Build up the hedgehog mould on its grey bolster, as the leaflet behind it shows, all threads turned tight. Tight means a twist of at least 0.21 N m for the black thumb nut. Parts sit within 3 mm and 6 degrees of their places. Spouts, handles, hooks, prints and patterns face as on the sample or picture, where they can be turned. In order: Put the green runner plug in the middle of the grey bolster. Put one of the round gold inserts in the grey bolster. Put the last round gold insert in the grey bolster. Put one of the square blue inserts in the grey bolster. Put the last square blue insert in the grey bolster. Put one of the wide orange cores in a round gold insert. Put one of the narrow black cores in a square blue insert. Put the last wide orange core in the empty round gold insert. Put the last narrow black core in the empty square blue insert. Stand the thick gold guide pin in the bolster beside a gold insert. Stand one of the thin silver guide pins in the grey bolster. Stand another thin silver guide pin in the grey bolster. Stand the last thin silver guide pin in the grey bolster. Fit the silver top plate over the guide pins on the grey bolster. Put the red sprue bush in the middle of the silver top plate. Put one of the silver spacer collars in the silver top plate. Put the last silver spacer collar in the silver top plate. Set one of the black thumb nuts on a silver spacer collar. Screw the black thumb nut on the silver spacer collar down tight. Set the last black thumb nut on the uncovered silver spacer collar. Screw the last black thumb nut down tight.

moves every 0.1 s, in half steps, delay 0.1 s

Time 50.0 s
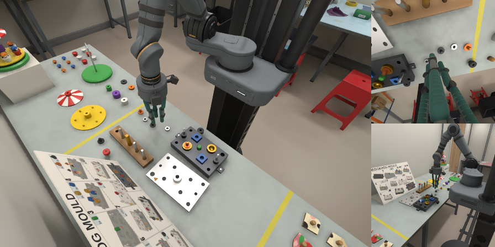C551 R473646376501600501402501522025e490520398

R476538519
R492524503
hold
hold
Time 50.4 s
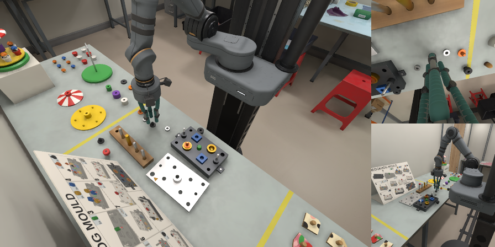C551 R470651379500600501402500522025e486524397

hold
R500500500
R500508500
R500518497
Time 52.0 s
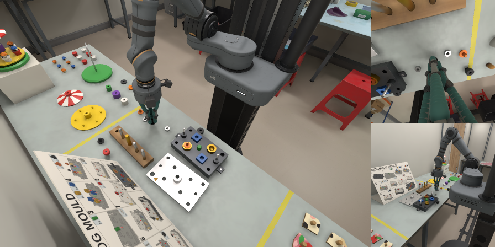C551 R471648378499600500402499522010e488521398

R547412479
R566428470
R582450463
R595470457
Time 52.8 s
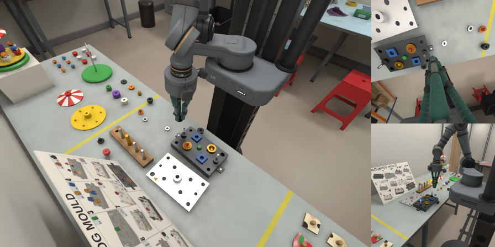C551 R505631363499600500402498522010e511510397

R578544464500500497500e531528440
R556562474e524536429
R530560486
R511546496
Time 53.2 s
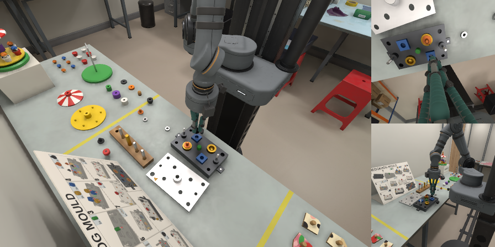C551 R517642357499600501402499522010e516516384

R503524500
R502508501
hold
hold
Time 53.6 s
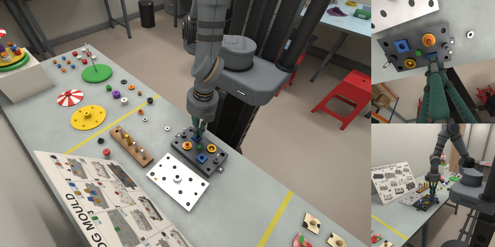C551 R518645357500600500402500522010e517518381

hold
R498504499
R498508499501500498500
R498510499
R500510500
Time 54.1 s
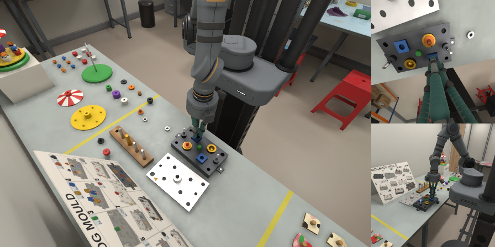C551 R517646357500600501402500522010e516519380

R502510501
R500508500
R500506500
hold
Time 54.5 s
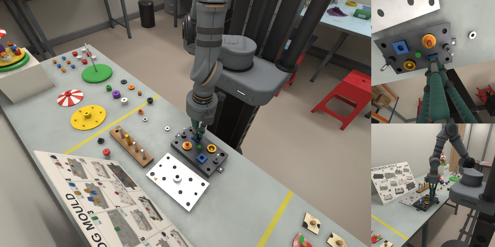C551 R518648357500600501402500522010e516519379

hold
R500500500502500501510
R500496500502500501508
R500496500
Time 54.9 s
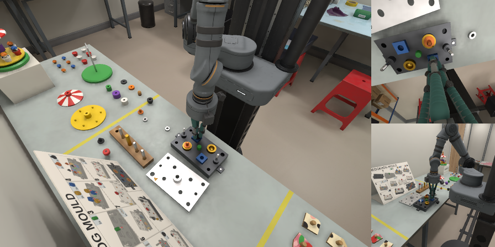C551 R518648357500600501402499522015e517519379

hold
hold
hold
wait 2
R500478500
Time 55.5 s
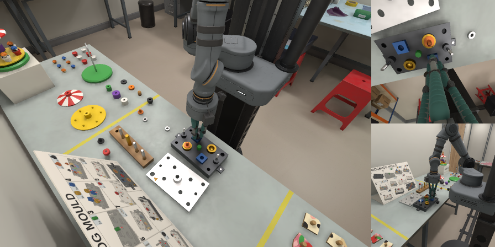C551 R518647357500600501402499522018e517519379

R500454500
R500434500
R497430503
R482450511
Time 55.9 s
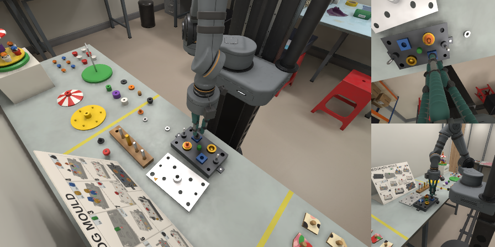C551 R517637357500600501402500522018e516512389

R461478524500500500507
R436502540e474504536
R419516552e467508535
R411522558e463516531
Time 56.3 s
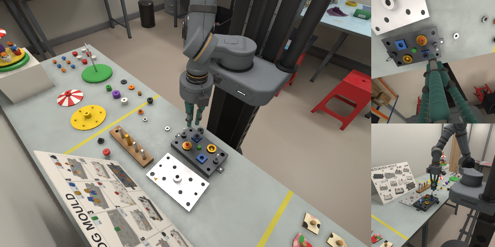C551 R507633363500600501402500522026e510511398

R409522556e461518533
R409522556e455516527
R409522556
R408522558
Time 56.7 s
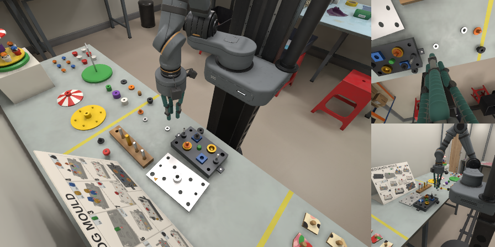C551 R488638376501600500402501522025e500514404

R409522556
R411522558
R411522558
R411524555
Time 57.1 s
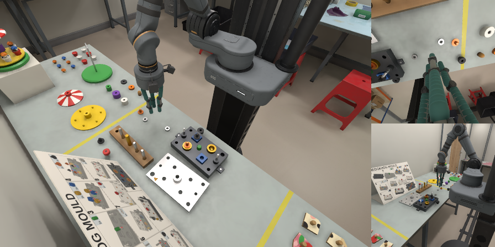C551 R468643388501600500402501522025e488519410

R417528550
R443534535
R472536518
R489524504
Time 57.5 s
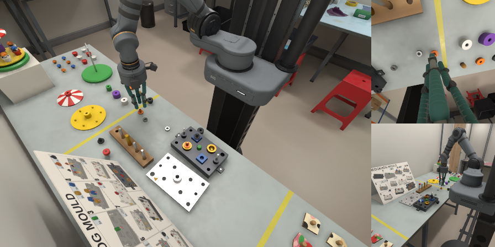C551 R454649397501600500402501522025e478525413

hold
hold
hold
R503512497
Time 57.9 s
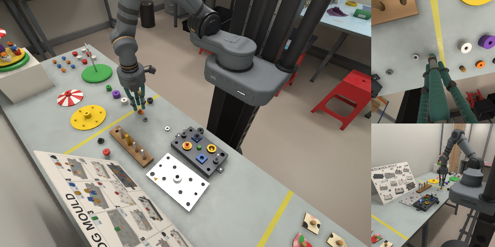C551 R453651398500600500402500522025e477526412

R504522495
R503526497
R500522500499500502475
R500514500
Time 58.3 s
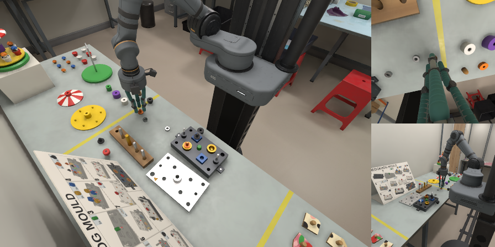C551 R453656397500600501402500522025e475529411

R500506500
R500502500
hold
hold
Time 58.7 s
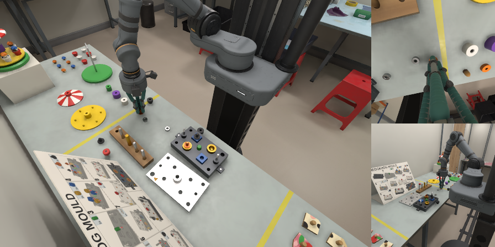C551 R453657397499600500402499522011e475530410

hold
hold
hold
R501478498
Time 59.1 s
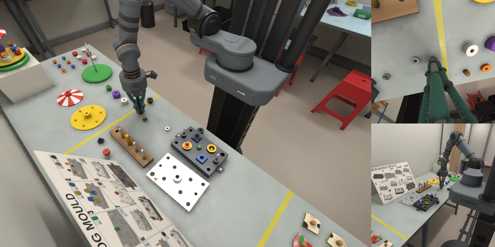C551 R453657397499600500402499522010e475530410

R505452497
R518428489e548456518
R534414476
R555422463
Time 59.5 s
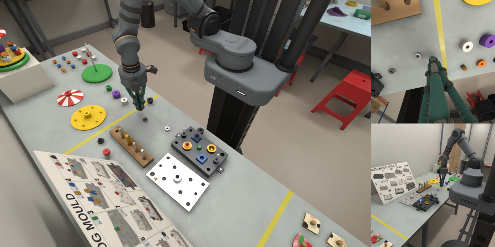C551 R456646395499600500402499522010e485520414

R573440449
R582464441
R589480439
R592492439
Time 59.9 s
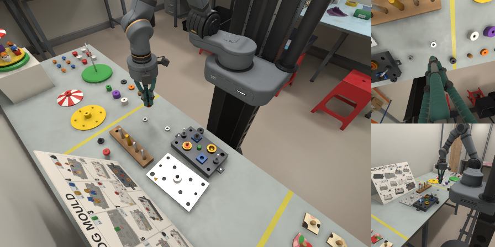C551 R472634385498600500402498522010e498513410

R593498438
R593500435
R593500435500500497500
R594502436e537504458
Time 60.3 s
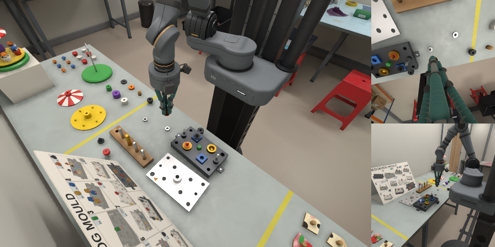C551 R491633371498600500402498522010e506511401

R594502436e538508459
R593500435
R593500438500500497500
R593504435
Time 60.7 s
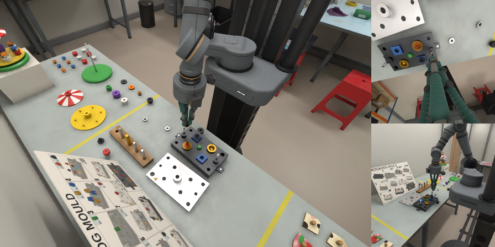C551 R511633358499600501402498522010e515513392

R590512438
R576532449
R555550463
R530552478
